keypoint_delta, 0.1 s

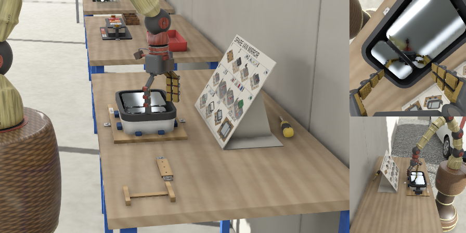R -41 579 1728, 4 100 -2, 52 0 85, 132. Base. Camera 658, 0 33 94, 100 -1 0

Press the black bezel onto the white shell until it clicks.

R497525499504500499502500500 B500500500
